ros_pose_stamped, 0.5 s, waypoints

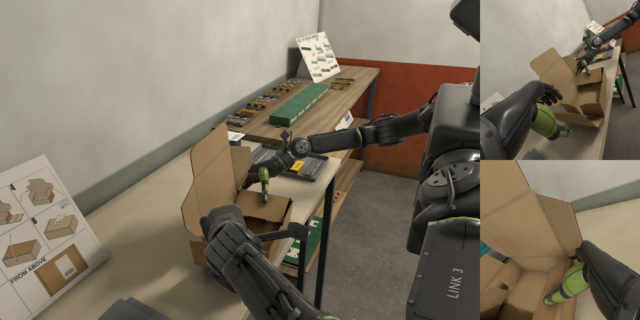R 523 -82 75, -10 86 -51, 100 9 -5, 93, tips 15 -8 124, 21 100 125, 4 100 126, -12 100 122, -28 100 105. L 395 219 174, 18 -40 -90, -61 67 -42, 58, tips 15 -10 125, 21 -83 125, 4 -83 125, -12 -84 122, -28 -86 109. Base. Camera 113 716 638, 42 -79 -44, -88 -47 -2
right_pose: {position: {x: 0.5227, y: -0.0820, z: 0.0751}, orientation: {x: -0.596, y: -0.631, z: -0.319, w: 0.381}}
right_gripper: {position: 0.0931}
right_thumb: {thumb_x: 0.0154, thumb_y: -0.0078, thumb_z: 0.1243}
right_index: {index_x: 0.0207, index_y: 0.1002, index_z: 0.1253}
right_middle: {middle_x: 0.0040, middle_y: 0.1005, middle_z: 0.1256}
right_ring: {ring_x: -0.0122, ring_y: 0.1004, ring_z: 0.1217}
right_little: {little_x: -0.0277, little_y: 0.1002, little_z: 0.1046}
left_pose: {position: {x: 0.3955, y: 0.2195, z: 0.1740}, orientation: {x: -0.340, y: 0.913, z: -0.224, w: 0.016}}
left_gripper: {position: 0.0583}
left_thumb: {thumb_x: 0.0150, thumb_y: -0.0099, thumb_z: 0.1246}
left_index: {index_x: 0.0213, index_y: -0.0831, index_z: 0.1251}
left_middle: {middle_x: 0.0037, middle_y: -0.0833, middle_z: 0.1250}
left_ring: {ring_x: -0.0123, ring_y: -0.0837, ring_z: 0.1216}
left_little: {little_x: -0.0276, little_y: -0.0858, little_z: 0.1093}
base: {forward: 0.0000, left: 0.0000, turn_left: 0.000}

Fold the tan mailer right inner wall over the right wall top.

right_pose: {position: {x: 0.5218, y: -0.0824, z: 0.0702}, orientation: {x: -0.592, y: -0.639, z: -0.320, w: 0.373}}
right_gripper: {position: 0.0902}
right_thumb: {thumb_x: 0.0033, thumb_y: -0.0062, thumb_z: 0.1228}
right_index: {index_x: 0.0207, index_y: 0.0998, index_z: 0.1256}
right_middle: {middle_x: 0.0043, middle_y: 0.1005, middle_z: 0.1256}
right_ring: {ring_x: -0.0124, ring_y: 0.1001, ring_z: 0.1217}
right_little: {little_x: -0.0277, little_y: 0.1005, little_z: 0.1047}
left_pose: {position: {x: 0.4021, y: 0.2463, z: 0.1485}, orientation: {x: -0.211, y: 0.935, z: -0.279, w: 0.061}}
left_gripper: {position: 0.0579}
left_thumb: {thumb_x: 0.0152, thumb_y: -0.0096, thumb_z: 0.1241}
left_index: {index_x: 0.0195, index_y: -0.0832, index_z: 0.1250}
left_middle: {middle_x: 0.0037, middle_y: -0.0828, middle_z: 0.1250}
left_ring: {ring_x: -0.0123, ring_y: -0.0836, ring_z: 0.1217}
left_little: {little_x: -0.0277, little_y: -0.0859, little_z: 0.1093}
base: {forward: 0.0000, left: -0.0001, turn_left: 0.000}
